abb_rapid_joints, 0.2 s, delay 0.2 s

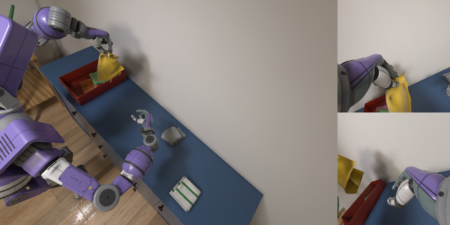R joints 52 68 -30 92 140 -47 0, 510 -239 181, -13 93 -35, 99 13 0, 15, tips 15 26 124, 15 68 126, 6 43 74, -10 40 66. L joints 129 22 -58 98 63 -98 72, 537 -13 442, 17 -26 -95, -98 1 -18, 0, tips 15 -37 125, 24 -52 126, 7 -52 126, -10 -43 56. Torso joints 420. Base. Camera 180 -614 1000, 49 26 -83, 67 -73 16
T_ROB_R: MoveAbsJ [52.2,68.3,-30.2,92.5,140.4,-47.1,-0.3], vmax, fine, tool0;
T_ROB_R: g_MoveTo 15.0;
T_ROB_R: Set_thumb [15.0,25.7,124.3];
T_ROB_R: Set_index [15.1,68.1,125.6];
T_ROB_R: Set_middle [6.4,43.3,74.2];
T_ROB_R: Set_ring [-9.9,40.1,65.7];
T_ROB_L: MoveAbsJ [128.8,21.7,-57.8,98.3,63.4,-97.9,71.9], vmax, fine, tool0;
T_ROB_L: g_MoveTo 0.0;
T_ROB_L: Set_thumb [14.9,-37.2,125.4];
T_ROB_L: Set_index [23.8,-51.8,125.6];
T_ROB_L: Set_middle [6.9,-51.9,126.5];
T_ROB_L: Set_ring [-10.3,-43.0,55.9];
Set_torso [419.5];
Set_base [0.0,0.0,0.0];

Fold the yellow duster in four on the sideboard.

T_ROB_R: g_MoveTo 15.1;
T_ROB_R: Set_thumb [15.1,25.5,124.3];
T_ROB_R: Set_index [14.9,68.3,125.6];
T_ROB_R: Set_middle [6.5,43.3,74.8];
T_ROB_R: Set_ring [-9.9,40.1,65.6];
T_ROB_L: Set_thumb [17.3,-64.9,113.5];
T_ROB_L: Set_index [20.6,-39.9,120.5];
T_ROB_L: Set_middle [5.0,-38.8,119.4];
T_ROB_L: Set_ring [-10.3,-43.1,55.8];
Set_base [0.2,0.0,0.0];
